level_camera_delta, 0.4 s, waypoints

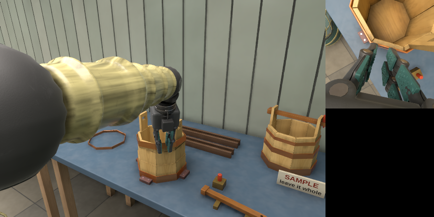R -9 393 674, -5 97 24, 98 0 20, 21. Camera 563, -1 37 93, 100 3 0

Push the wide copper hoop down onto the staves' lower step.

R501510497500501501500
